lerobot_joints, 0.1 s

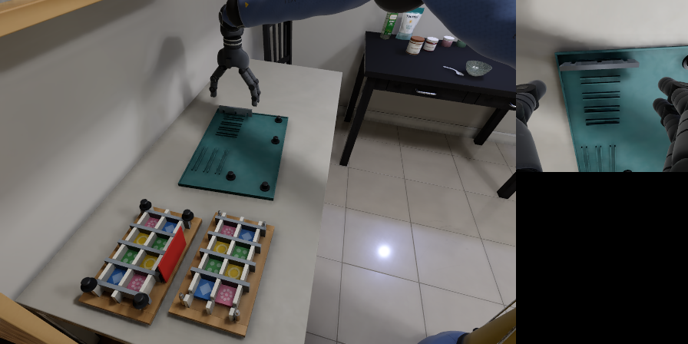R joints 34 109 -116 39 -23 66 -49, -106 -1259 103, 1 2 -100, -35 94 1, 143, tips 0 -84 177, 15 82 178, -15 82 178. Torso joints 622. Base. Camera 598 -643 623, -58 -41 -70, -60 80 3
{"j1.pos": 34.3, "j2.pos": 109.4, "j3.pos": -115.8, "j4.pos": 39.2, "j5.pos": -22.6, "j6.pos": 65.9, "j7.pos": -49.4, "grip.pos": 94, "thumb_x.pos": 0.0, "thumb_y.pos": -83.8, "thumb_z.pos": 176.5, "index_x.pos": 15.2, "index_y.pos": 82.0, "index_z.pos": 178.2, "middle_x.pos": -15.2, "middle_y.pos": 82.1, "middle_z.pos": 178.2, "t1.pos": 622.3, "forward.pos": 0.0, "left.pos": 0.0, "turn_left.pos": 0.0}

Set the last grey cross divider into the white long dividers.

{"j1.pos": 38.7, "j2.pos": 107.4, "j3.pos": -121.1, "j4.pos": 35.4, "j5.pos": -21.4, "j6.pos": 66.8, "j7.pos": -49.1, "grip.pos": 94, "thumb_x.pos": 0.0, "thumb_y.pos": -83.8, "thumb_z.pos": 176.6, "index_x.pos": 15.2, "index_y.pos": 81.9, "index_z.pos": 178.3, "middle_x.pos": -15.2, "middle_y.pos": 82.0, "middle_z.pos": 178.2, "t1.pos": 622.4, "forward.pos": 0.0, "left.pos": -0.1, "turn_left.pos": 0.0}
